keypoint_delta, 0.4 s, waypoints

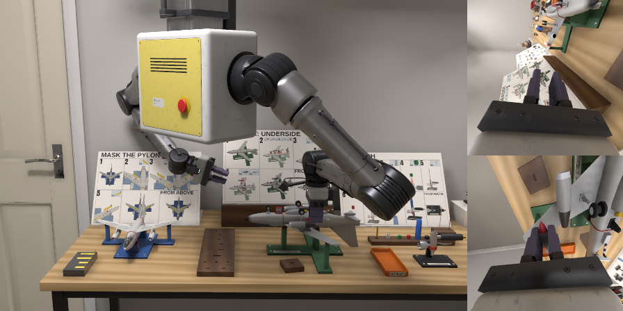R 252 480 1329, 0 100 0, 1 0 100, 13. L -33 418 1575, 95 29 -14, -29 96 6, 19. Base. Camera 643, 0 21 98, 100 0 0

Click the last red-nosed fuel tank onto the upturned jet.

R503509496500500513500500486 L500500500 B500500500
